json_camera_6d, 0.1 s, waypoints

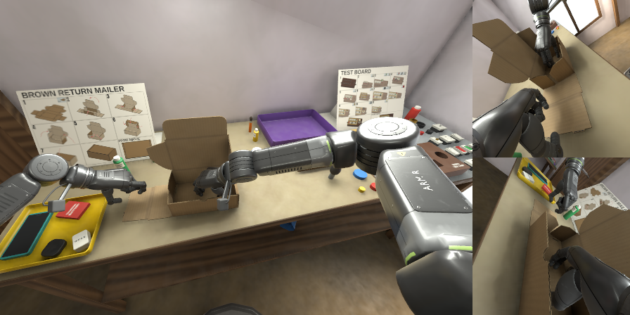R -87 129 623, 0 61 79, -95 -24 19, 49, tips 14 19 123, 23 82 125, 6 83 125, -10 40 65, -21 39 58. L -347 133 595, 5 67 74, -90 36 -26, 31, tips 15 -15 107, 16 -79 108, 6 -44 74, -10 -40 66, -21 -39 60. Base. Camera 541, 2 -73 -69
{"right": {"position": [-0.087, 0.129, 0.623], "rotation": [-0.303, 0.756, -0.581, -0.953, -0.238, 0.188], "gripper": 0.049, "thumb": [0.014, 0.019, 0.123], "index": [0.023, 0.082, 0.125], "middle": [0.006, 0.083, 0.125], "ring": [-0.010, 0.040, 0.065], "little": [-0.021, 0.039, 0.058]}, "left": {"position": [-0.347, 0.133, 0.595], "rotation": [0.440, 0.652, -0.618, -0.896, 0.361, -0.258], "gripper": 0.031, "thumb": [0.015, -0.015, 0.107], "index": [0.016, -0.079, 0.108], "middle": [0.006, -0.044, 0.074], "ring": [-0.010, -0.040, 0.066], "little": [-0.021, -0.039, 0.060]}, "base": [0.000, 0.000, 0.000]}

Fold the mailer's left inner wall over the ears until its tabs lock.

{"right": {"position": [-0.081, 0.141, 0.634], "rotation": [-0.304, 0.749, -0.588, -0.952, -0.218, 0.214], "gripper": 0.057, "thumb": [0.015, 0.010, 0.124], "index": [0.024, 0.082, 0.125], "middle": [0.006, 0.083, 0.125], "ring": [-0.010, 0.040, 0.065], "little": [-0.021, 0.039, 0.057]}, "left": {"position": [-0.354, 0.149, 0.611], "rotation": [0.446, 0.650, -0.615, -0.893, 0.363, -0.265], "gripper": 0.032, "thumb": [0.015, -0.015, 0.107], "index": [0.015, -0.079, 0.108], "middle": [0.006, -0.044, 0.075], "ring": [-0.010, -0.040, 0.067], "little": [-0.021, -0.039, 0.060]}, "base": [0.000, 0.000, 0.000]}
